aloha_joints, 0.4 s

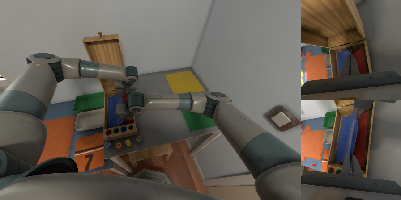R joints 63 1 -92 105 48 -71 86, 443 239 61, 14 45 -88, 36 -85 -38, 9. L joints 80 38 -104 102 -121 94 -91, 617 312 60, 15 45 -88, 36 -85 -37, 2. Torso joints 906. Base. Head 10 52. Camera 131 15 677, 60 11 -79, 17 -98 0
[1.392, 0.655, -1.819, 1.776, -2.110, 1.635, -1.585, 0.02, 1.101, 0.014, -1.606, 1.832, 0.841, -1.234, 1.503, 0.07, 0.906, 0.000, 0.000, 0.000, 0.174, 0.907]

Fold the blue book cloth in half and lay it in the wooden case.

[1.360, 0.615, -1.815, 1.732, -2.134, 1.594, -1.571, 0.00, 1.088, 0.051, -1.630, 1.831, 0.818, -1.223, 1.480, 0.03, 0.906, 0.000, 0.000, 0.000, 0.172, 0.907]
